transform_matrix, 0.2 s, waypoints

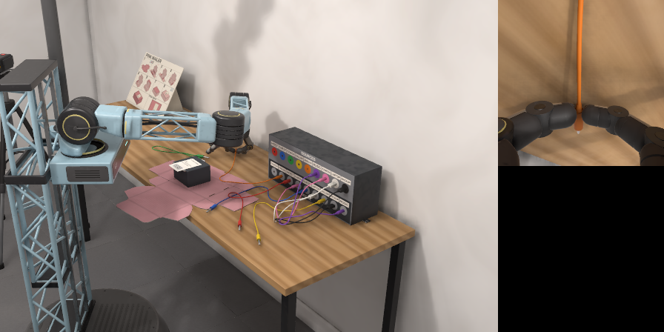R 576 576 21, -7 28 -96, -99 11 10, 5, tips 0 -17 158, 30 119 162, 0 11 160, -30 114 165. Base. Camera 611 -1929 1112, 1 91 -42, 100 -1 0
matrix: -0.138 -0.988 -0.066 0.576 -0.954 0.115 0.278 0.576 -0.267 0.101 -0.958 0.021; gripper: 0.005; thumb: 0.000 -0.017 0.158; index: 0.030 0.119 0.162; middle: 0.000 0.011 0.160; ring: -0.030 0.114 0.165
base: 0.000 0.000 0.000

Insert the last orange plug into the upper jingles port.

matrix: -0.137 -0.989 -0.061 0.576 -0.954 0.115 0.276 0.576 -0.266 0.096 -0.959 0.048; gripper: 0.000; thumb: 0.000 -0.013 0.155; index: 0.030 0.110 0.169; middle: 0.000 0.003 0.156; ring: -0.030 0.101 0.174
